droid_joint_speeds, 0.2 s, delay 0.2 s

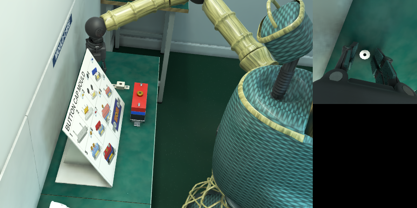R joints 115 30 62 92 -68 -75 -73, 801 -91 24, 0 0 -100, -80 -61 0, 47. Torso joints 434. Camera 86 1070 1099, 25 -70 -67, -90 -42 10

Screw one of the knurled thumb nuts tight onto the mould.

[0.00, 0.00, -0.01, 0.00, 0.01, 0.01, 0.03, 0.87, 0.000]
